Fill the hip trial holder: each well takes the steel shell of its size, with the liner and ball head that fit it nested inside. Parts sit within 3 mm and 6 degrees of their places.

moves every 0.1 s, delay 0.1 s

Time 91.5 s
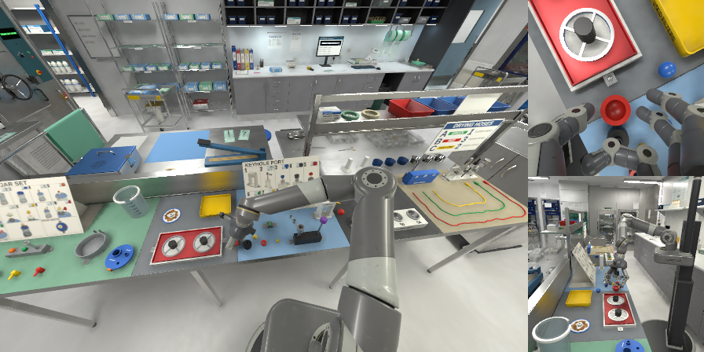C542 R470692356470595512539500592064t500455676i530554678m500542678r470475619e581590339

R500507499
hold
hold
hold
Rt500510500i500490500m500491500
hold
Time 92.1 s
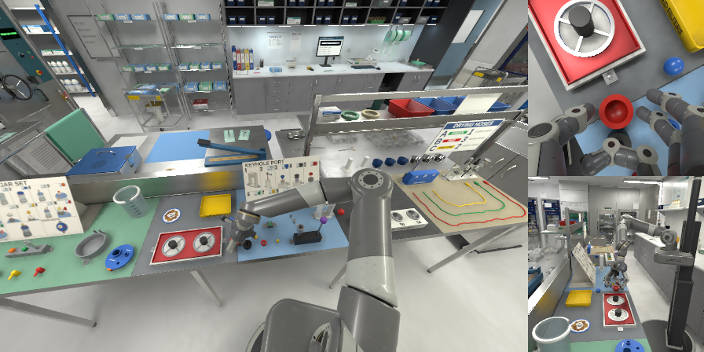C542 R470696356470595512539500592064t500455676i530554678m500542678r470475619e581591340

Rt500509500
Rm500496500
Rt500506499m500495500
Rt500507499m500492500
Rt500509499m500489500
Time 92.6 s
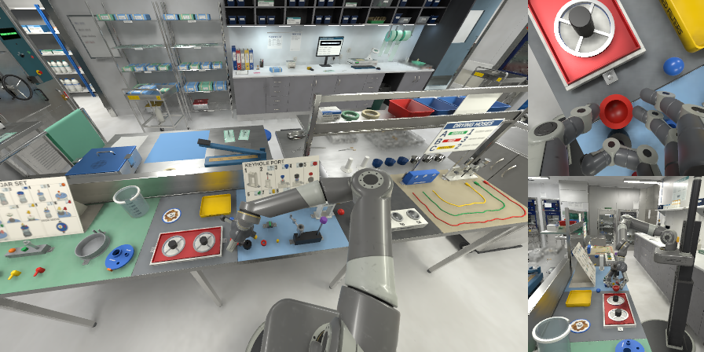C542 R470696356470595512538500592049t500463676i530545678m500535678r470475619e581591340

Rt500510498m500487498
Rt500510498m500485497
Rm500484496
hold
hold
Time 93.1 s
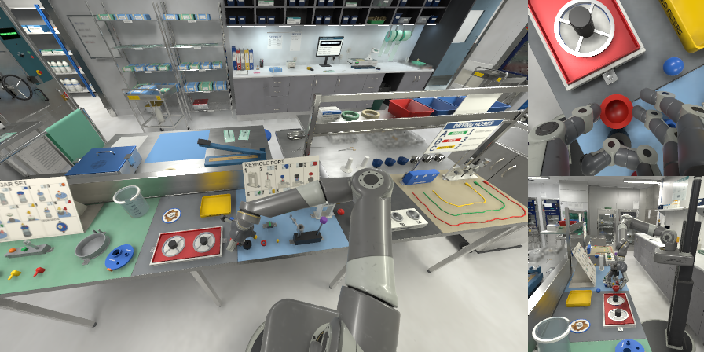C542 R470696356470595512539500592047t500465676i530544678m500535679r470475619e581591340

hold
hold
R500501500
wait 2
R500488500e502497498
R500474500
R501461500500503500500
R501452500500507500500
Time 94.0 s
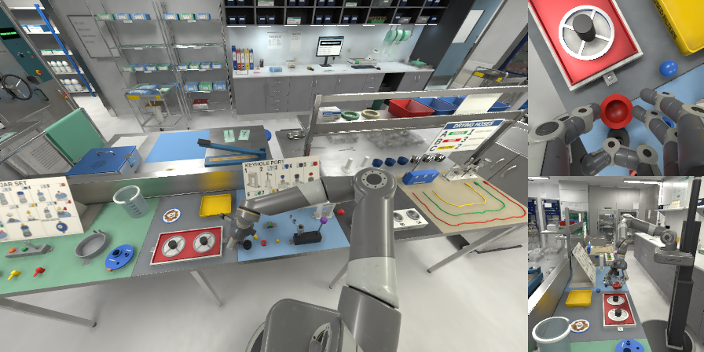C543 R470690355470595512539500592047t500465676i530544678m500535679r470475619e582589338

R501447500500508500500e505473486
R503447501499509500500e506475485
R512450505499509500500e512476481
R522455508500509500500e519479478
R534467512500509500500e527486476
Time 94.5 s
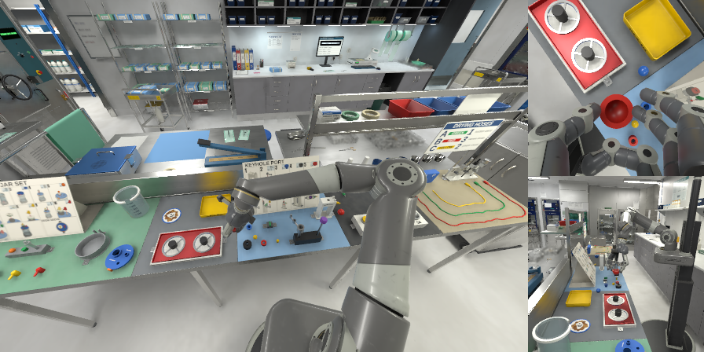C542 R472663356472595517552500585047t500465676i530544678m500535679r470475619e587574330

R544480516500509500500e532492474
R549491519499509500500e533498474
R550497519499509500500e532501475
R550500518500509500500e530502474
R550500518500509499500e527502474
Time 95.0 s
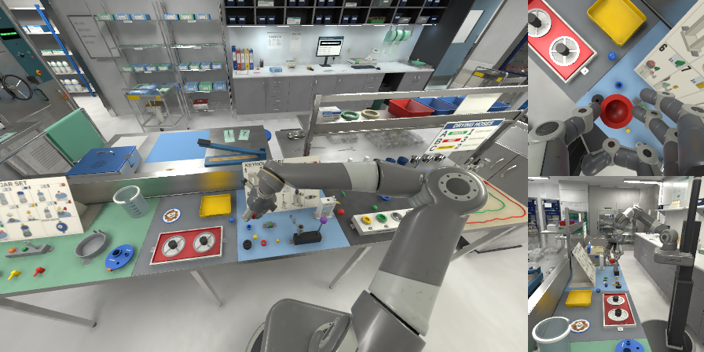C543 R496652365475595521566501575047t500465676i530544678m500535679r470475619e604570315

R550500518500509499500e524502475
R550500519500509499500e523502475
R551500517500509499500e520502475
R551500515500509499500e519502475
R551500513500509500500e517502474
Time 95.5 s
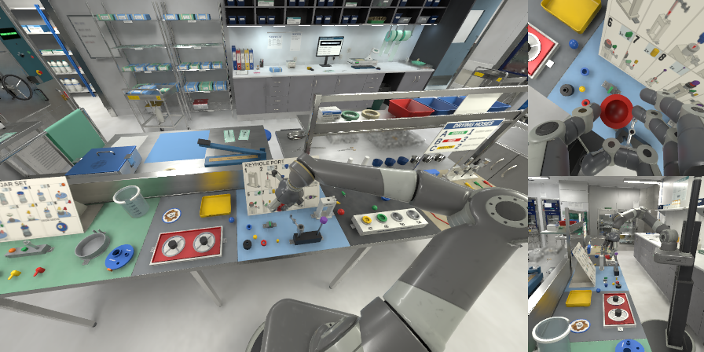C542 R521652374479595525577501564047t500465676i530544678m500535679r470475619e618572301

R552500511500510500500e516502474
R552500508500510499500e515502473
R553500506500509499500e513501473
R553500504500509499500e513502472
R553500503500509500500
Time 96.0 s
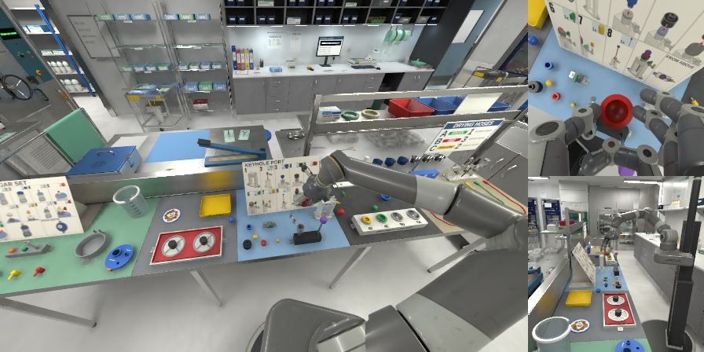C542 R553652380484595528588501548047t500465676i530544678m500535679r470475619e627574286

R553500502500509500500
R553500501500509499500e508501476
R553500501500509499500e507503479
R552500502500509500500e506503481
R553500502500509500500e504503483
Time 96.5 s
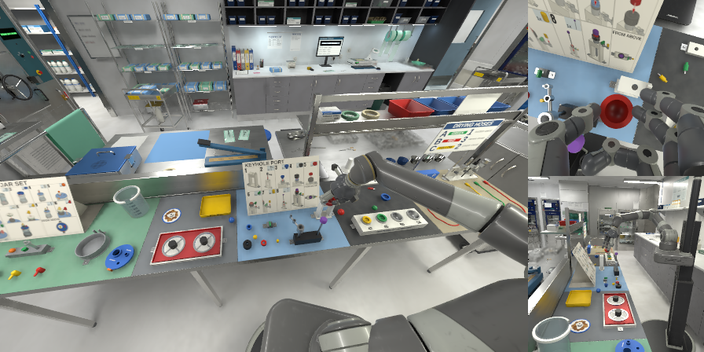C542 R583653381489595531595501532047t500465676i530544678m500535679r470475619e633576272

R553500502500509499500e503502485
R553500502500509499500e503503488
R553499502500509499500e503503490
R553500502500509499500e503503492
R553500501500510499500e503504494
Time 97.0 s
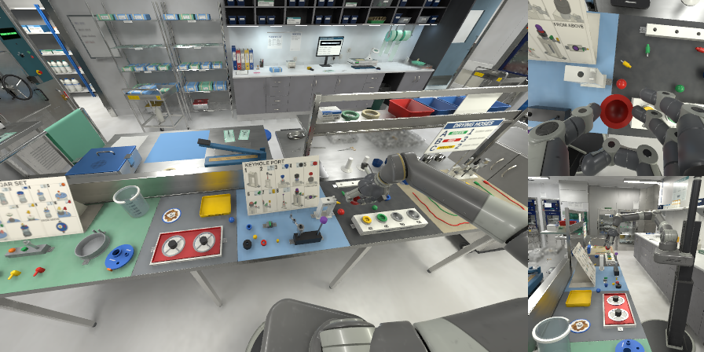C542 R612652382494595532599501516047t500465676i530544678m500535679r470475619e635578264

R553500502500510499500
R553500502500509500500
R552500502500509500500e502505501
R553500502500509499500e502507504
R553500502500509499500e502507506
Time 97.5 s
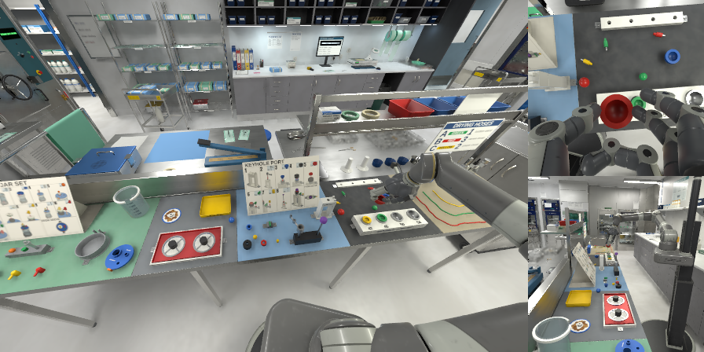C542 R642653383499595532600501498047t500465676i530544678m500535679r470475619e636581262

R552501502500509499500e502507508
R552505502500509499500e502510511
R551511503500509499500e502513514
R549517504500509499500e503517516
R546524505500509499500
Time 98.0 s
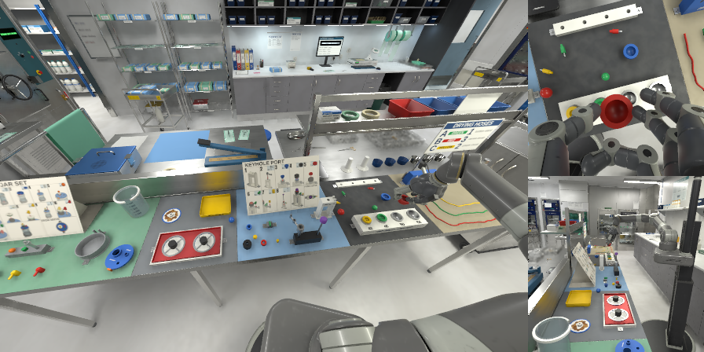C542 R671655384505595531598501481047t500465676i530544678m500535679r470475619e638586269

R543531505501510499500
R539535505501510499500
R533535505500509499500
R528532505500507498500
R522526505501505498500e500523515
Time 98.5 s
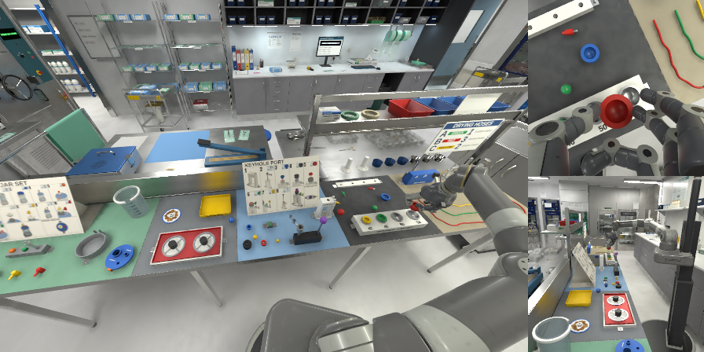C542 R693670386509595530594502466047t500465676i530544678m500535679r470475619e638599280

R517519503501503499500
R509511501
R502503501500501499500
hold
hold
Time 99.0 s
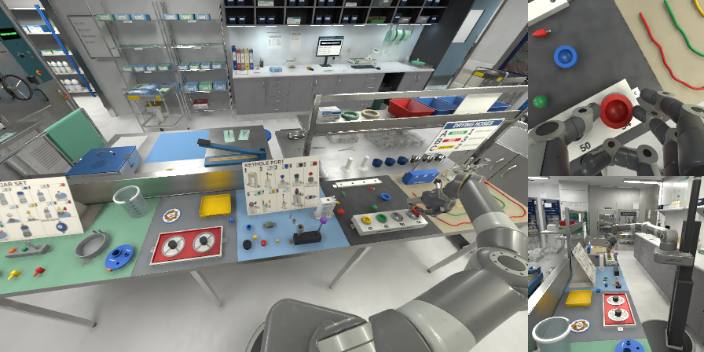C542 R702681387512595529592501460047t500465676i530544678m500535679r470475619e638607286

hold
hold
hold
R500499501
R500499501
hold
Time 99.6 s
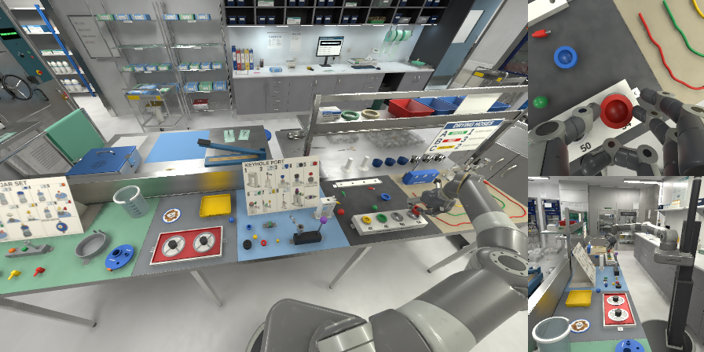C542 R702681388513595529591500459047t500465676i530544678m500535679r470475619e638607286

hold
hold
R500507499
R500514499
R500516500
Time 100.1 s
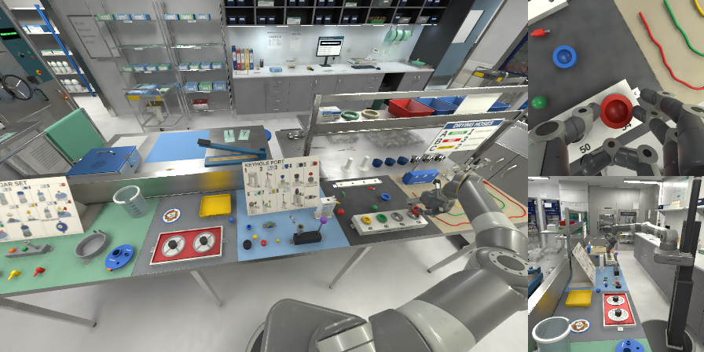C542 R702683388513595529591500459047t500465676i530544678m500535679r470475619e638607286

R500514500
R500510500
R500507500
hold
hold
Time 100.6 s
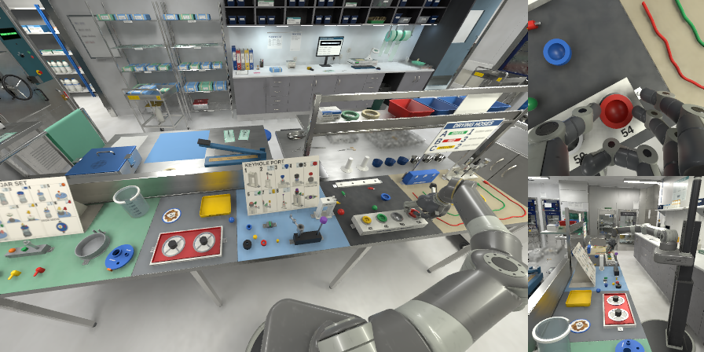C542 R702689388513595529591500460047t500465676i530544678m500535679r470475619e638610286

hold
Rt500484499i500510500m500510500
Rt500479499m500513500
Rt500478499m500514500
Rt500492499m500506499
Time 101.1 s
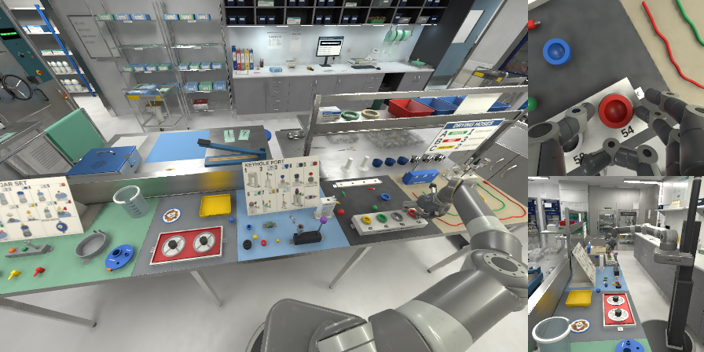C542 R702689388513595529591500459069t500451676i530552678m500543679r470475619e638610286

Rt500504500m500498499
Rt500509500m500496499
Rt500508501m500496500
Rm500498500
Rt500503500
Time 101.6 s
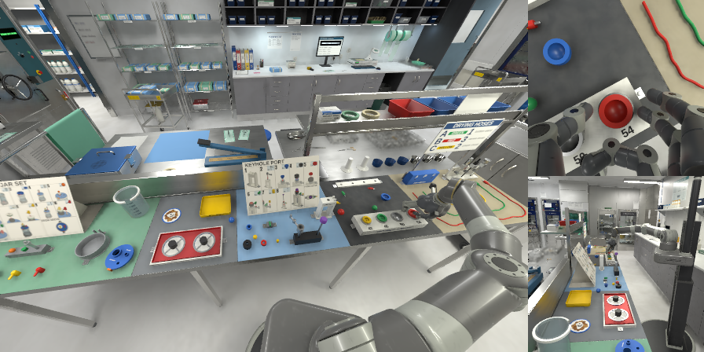C542 R702689388513595529591500459067t500453676i530554678m500543678r470475619e638610286

hold
hold
R499490501
R497479505
R492473515501503499500
R488475525502506499500e493490514
